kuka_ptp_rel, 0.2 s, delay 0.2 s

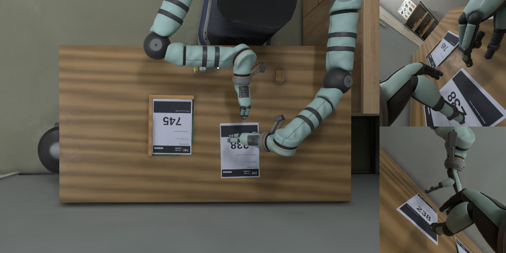R joints 90 42 -72 122 43 -105 122, 562 5 76, 55 11 -83, 81 16 56, 18, tips 13 18 105, 13 61 105, 5 37 62. L joints 92 32 -45 59 118 -91 -10, 650 23 78, 1 -1 -100, -20 98 -1, 81, tips 13 11 103, 18 -88 105, 4 -89 105. Torso joints 140. Base. Camera 640 -199 1313, 0 2 -100, -17 99 2

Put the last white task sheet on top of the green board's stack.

R: PTP_REL {A1 0.03, A2 -0.13, A3 0.09, A4 0.25, A5 0.21, A6 -0.57, A7 0.19}
R: GRIP(18.6)
L: PTP_REL {A1 -0.17, A2 0.38, A3 0.02, A4 0.85, A5 0.00, A6 0.05, A7 0.41}
SET_base({forward 0.4, left -0.3, turn_left -0.01})
